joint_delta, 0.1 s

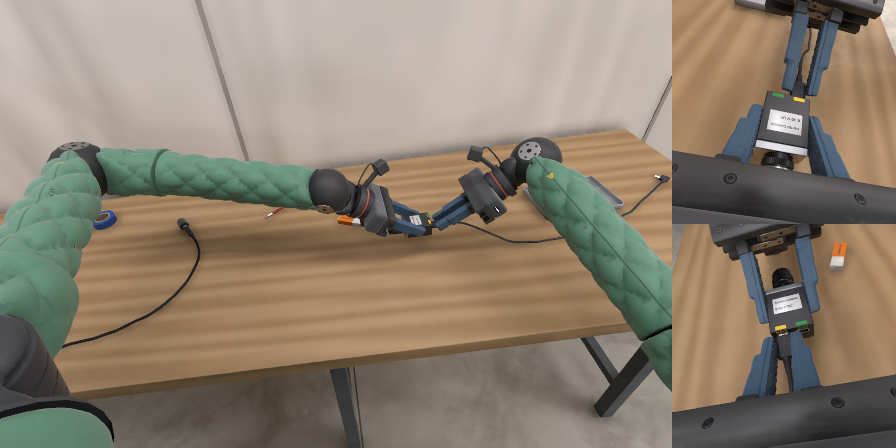R joints 66 15 -63 78 -65 89 -74, 770 153 74, -56 59 -58, 72 69 0, 15. L joints 78 66 -91 124 54 -28 -151, 741 197 68, 59 -60 -54, -71 -70 -1, 44. Torso joints 563. Camera 211 -117 607, 52 55 -65, 65 -75 -11

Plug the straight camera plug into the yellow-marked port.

R501501501498501502499525 L501502499501504500497484
